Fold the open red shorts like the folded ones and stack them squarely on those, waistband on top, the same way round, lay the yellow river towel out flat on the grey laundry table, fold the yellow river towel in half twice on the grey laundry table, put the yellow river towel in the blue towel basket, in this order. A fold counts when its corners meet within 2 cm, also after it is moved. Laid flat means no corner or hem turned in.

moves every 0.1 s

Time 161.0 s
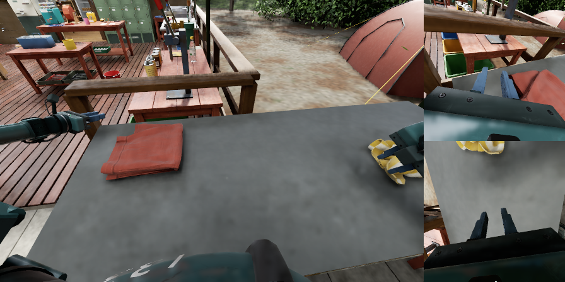C542 R611590325515589542525538411030e624563232 L381603405539534586591500458029e376549294 E515542

L501483492
L501487494
hold
hold
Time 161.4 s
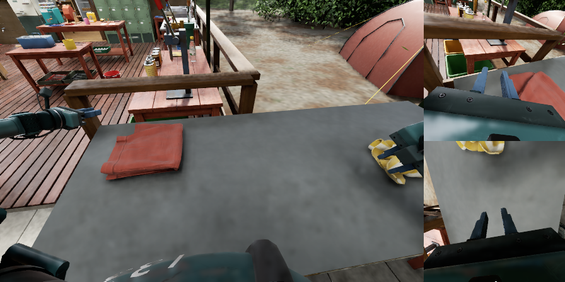C542 R611590324515590542525538411030e624563232 L381598403538535586591500459029e373546289 E515542

hold
L500500501
L504500505500499500500
L511500511500498499500
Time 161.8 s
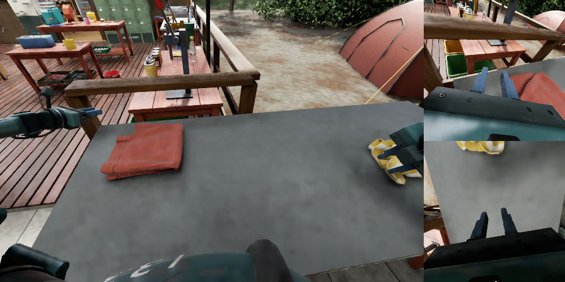C542 R611590325515589542525538411030e624563232 L382598404537535586592500460029e373546290 E515542

L519500518499496498500
L527500525498494498500
L536500530498493498500
L544501532497492498500
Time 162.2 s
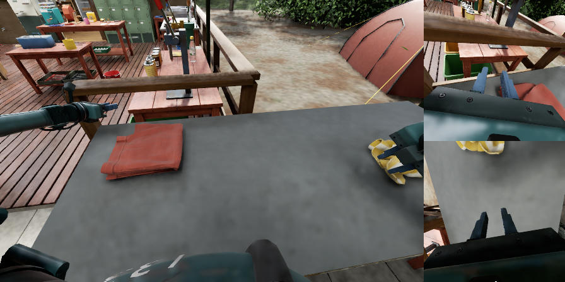C542 R611590324515590542525538411030e624563232 L395598415531536588595496468029e378547297 E515542

L551502531495491497500
L558502529494490497500
L564503525493490497500
L569504518492490498500
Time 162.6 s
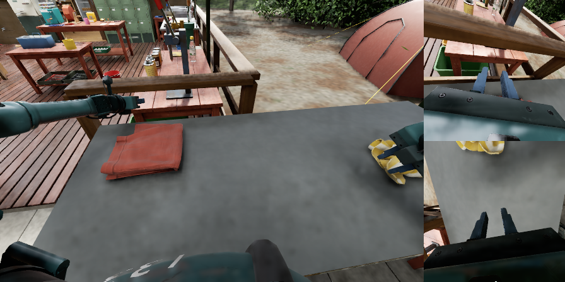C542 R611590324515590542525538411030e624563232 L420599426520543588598490483029e389547309 E515542

L572505510490490499500e535499527
L573506502489490500500
L572508493488491501500
L569506486489491502500
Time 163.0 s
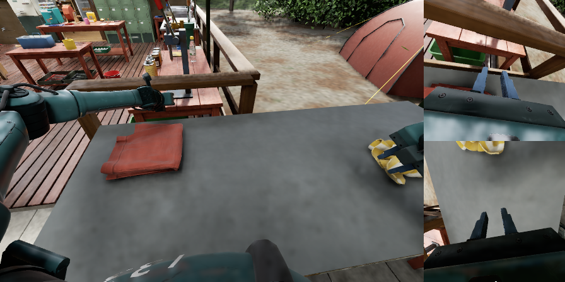C543 R611590324515590542525538411030e624563232 L451601425507556583599489498029e405547320 E515542

L564505480489492502500
L557504476489494503500
L549503474490495504500e531498510
L541502474491496505500e528500508
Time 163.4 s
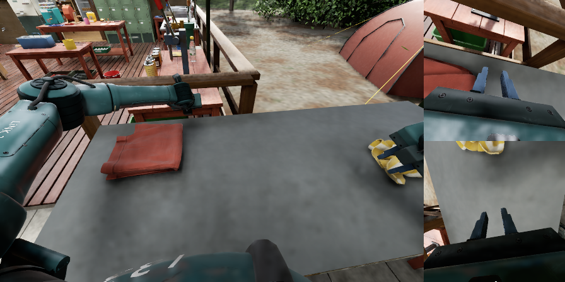C542 R611590325515590542525538411030e624563232 L474603415497567574599495509029e420545326 E515542

L533502477493497504500
L524501482495498503500
L515500487497499502500
L507500494498499501500
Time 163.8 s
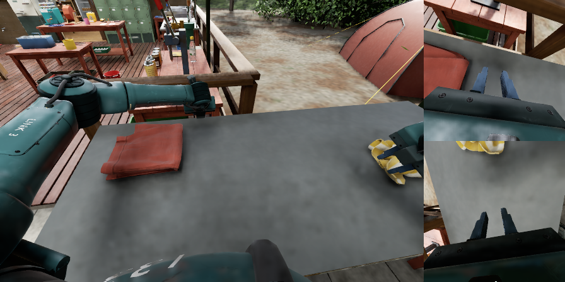C542 R611590325515590542525538411030e624563232 L483603408492571570599499512029e428545328 E515542

L502500498
L500500500
hold
hold
L500505501500500501540
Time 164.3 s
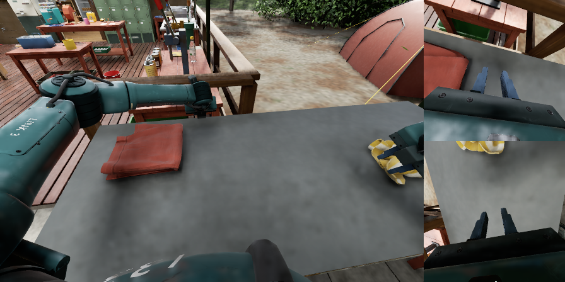C542 R611590324515590542525538411030e624563232 L484603408492572569599500512029e429545328 E515542

L500510502500500501540
L500514502500500500540
L500516502500500500540
L500518502
